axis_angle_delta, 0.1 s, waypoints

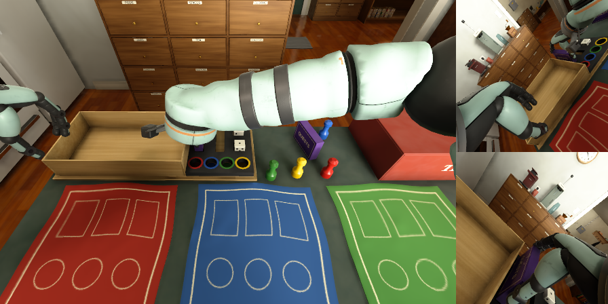R 645 74 70, 26 5 -96, 96 0 26, 81, tips 12 -10 103, 17 92 103, 3 89 106. L 493 278 170, 0 0 -100, -98 17 0, 35, tips 12 -15 104, 18 -63 106, 3 -63 105. Base. Head 0 28. Camera 267 2 400, 66 0 -75, 0 -100 0

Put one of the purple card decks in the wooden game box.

right position: 0.0 -0.1 -0.4; rotation: -0.22 0.98 -0.02 0.7; gripper: 7.3; thumb: 0.0 1.5 0.3; index: 0.1 -1.3 0.4; middle: 0.0 -0.6 0.0
left position: 0.0 0.0 0.0; rotation: 0.62 -0.29 -0.73 0.6; thumb: 0.0 0.0 0.0; index: 0.0 -0.1 0.0; middle: 0.0 0.1 0.0
base: 0.0 0.0 0.0
head: 0.2 0.0
